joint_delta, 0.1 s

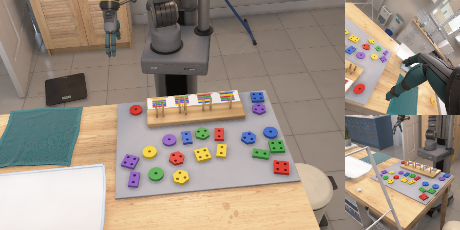R joints -20 -21 -37 111 -1 50 -19, 409 -120 1091, 0 0 -100, 100 0 0, 81, tips 13 -10 103, 18 89 104, 3 90 105. Torso joints 492. Base. Camera 1448 233 1813, -70 -12 -70, -11 99 -5

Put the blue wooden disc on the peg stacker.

R501499502500499500501500 B504543526
